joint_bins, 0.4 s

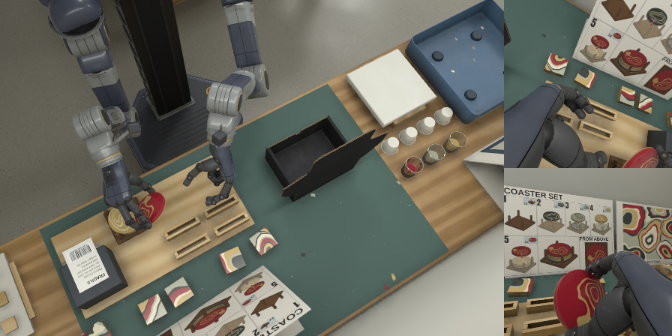R joints 12 27 9 123 13 -89 23, 519 -275 158, 51 31 -80, 81 -50 31, 84, tips 15 -1 125, 24 99 126, 6 97 125, -10 42 56, -22 42 51. L joints -19 61 -20 80 21 -95 102, 554 -149 186, 4 -83 -56, -76 -39 52, 56, tips 15 -12 125, 24 -82 125, 6 -82 125, -10 -41 64, -22 -39 58. Torso joints 468. Base. Camera 888 -237 1211, -29 21 -93, 51 86 3

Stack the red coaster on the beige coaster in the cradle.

154 152 125 117 148 76 73 181 128 128 128 128 128 128 128 128 128 128 128 128 128 128 128 144 127 107 147 114 115 93 147 128 128 128 128 128 128 128 128 128 128 129 129 128 128 128 128 128 128 128
